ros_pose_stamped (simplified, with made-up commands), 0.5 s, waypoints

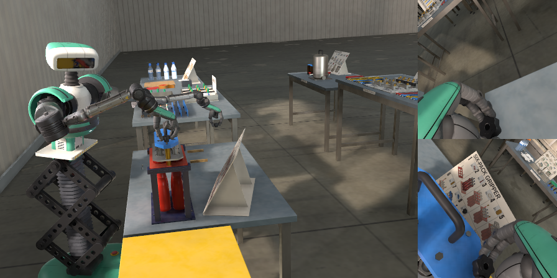R 566 -298 351, 1 0 -100, 79 61 0, 24, tips 15 26 124, 23 65 124, 6 65 124, -10 43 56, -22 42 51. L 616 650 156, 0 1 -100, -85 -53 -1, 24, tips 15 -26 124, 23 -65 125, 5 -65 125, -10 -43 56, -22 -41 51. Base. Camera 1010 -1846 799, -17 95 -28, 99 16 -5
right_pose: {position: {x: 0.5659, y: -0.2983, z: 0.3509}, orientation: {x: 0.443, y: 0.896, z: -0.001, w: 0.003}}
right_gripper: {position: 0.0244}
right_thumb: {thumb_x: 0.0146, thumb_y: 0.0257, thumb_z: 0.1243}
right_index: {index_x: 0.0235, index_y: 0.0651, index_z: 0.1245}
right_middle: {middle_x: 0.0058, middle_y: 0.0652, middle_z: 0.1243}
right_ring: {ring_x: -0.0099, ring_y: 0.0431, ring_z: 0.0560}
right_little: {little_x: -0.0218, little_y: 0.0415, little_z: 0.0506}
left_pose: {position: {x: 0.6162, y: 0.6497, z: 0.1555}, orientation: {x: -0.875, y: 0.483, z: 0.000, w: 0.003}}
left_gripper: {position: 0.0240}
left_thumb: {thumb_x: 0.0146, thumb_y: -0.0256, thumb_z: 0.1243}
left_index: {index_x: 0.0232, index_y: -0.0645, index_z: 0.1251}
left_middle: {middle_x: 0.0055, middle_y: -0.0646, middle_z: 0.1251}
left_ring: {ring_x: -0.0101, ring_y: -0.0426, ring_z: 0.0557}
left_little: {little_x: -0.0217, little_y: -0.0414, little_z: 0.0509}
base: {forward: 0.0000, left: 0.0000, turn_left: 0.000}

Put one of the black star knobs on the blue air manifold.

right_pose: {position: {x: 0.5658, y: -0.2987, z: 0.3440}, orientation: {x: 0.444, y: 0.896, z: -0.001, w: 0.004}}
right_gripper: {position: 0.0094}
right_thumb: {thumb_x: 0.0155, thumb_y: 0.0478, thumb_z: 0.1177}
right_index: {index_x: 0.0224, index_y: 0.0574, index_z: 0.1221}
right_middle: {middle_x: 0.0055, middle_y: 0.0531, middle_z: 0.1193}
right_ring: {ring_x: -0.0100, ring_y: 0.0433, ring_z: 0.0559}
right_little: {little_x: -0.0210, little_y: 0.0408, little_z: 0.0513}
left_pose: {position: {x: 0.6162, y: 0.6498, z: 0.1557}, orientation: {x: -0.875, y: 0.483, z: 0.000, w: 0.003}}
left_gripper: {position: 0.0094}
left_thumb: {thumb_x: 0.0161, thumb_y: -0.0470, thumb_z: 0.1182}
left_index: {index_x: 0.0220, index_y: -0.0540, index_z: 0.1226}
left_middle: {middle_x: 0.0053, middle_y: -0.0538, middle_z: 0.1213}
left_ring: {ring_x: -0.0105, ring_y: -0.0421, ring_z: 0.0561}
left_little: {little_x: -0.0210, little_y: -0.0406, little_z: 0.0518}
